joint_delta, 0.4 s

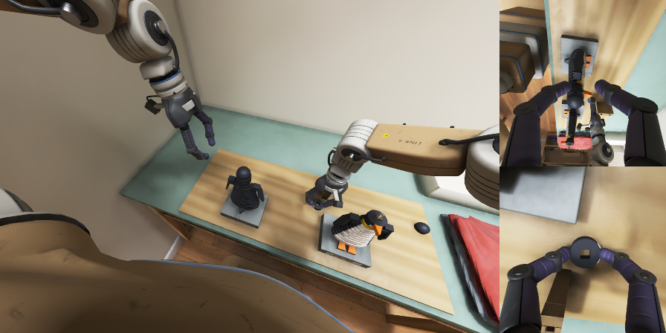R joints 93 -3 -128 64 -57 22 61, 427 -119 804, -9 -1 -100, -17 99 1, 33, tips 0 -22 145, 0 28 146. L joints 143 44 -125 125 -56 32 3, 333 228 1060, 3 -25 -97, 99 17 -1, 29, tips 0 23 146, 0 -23 146. Torso joints 501. Base. Head 20 52. Camera 92 27 1363, 58 21 -79, 34 -94 0

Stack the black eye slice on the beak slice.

R587534530605466513455485t500531485i500454476 L501501500501500500500501t500501500 B500500500 E499500
